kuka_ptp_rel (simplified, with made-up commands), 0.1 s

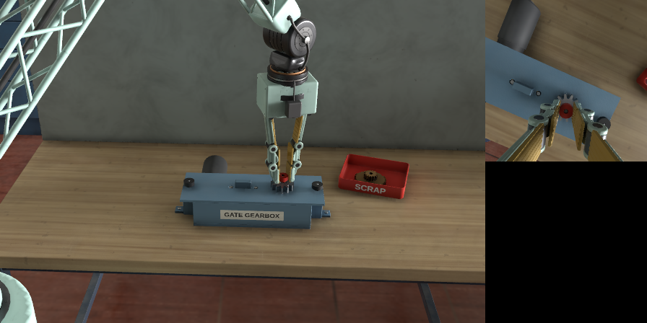R joints 48 39 102 0 39 116, 551 -568 122, 0 0 -100, 28 -96 0, 24. Torso joints 150. Base. Camera -731 -521 884, 87 3 -50, 4 -100 1

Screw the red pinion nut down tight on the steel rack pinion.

PTP_REL {A1 -0.15, A2 -0.11, A3 0.25, A4 -0.57, A5 -0.44, A6 9.38}
GRIP(14.7)
